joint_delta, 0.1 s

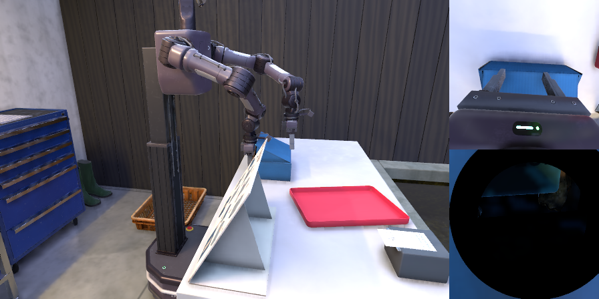R joints 71 13 -116 92 -58 -20 -15, 352 -15 820, 1 3 -100, 3 -100 -3, 28. L joints 78 14 -100 69 -69 -8 -34, 544 37 923, 8 -5 -100, 3 -100 6, 80. Torso joints 849. Base. Camera 573 -1331 1342, -25 92 -31, 97 25 -2

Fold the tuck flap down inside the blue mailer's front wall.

R500500502496498507499501 L488594535596534522491467 B500500500
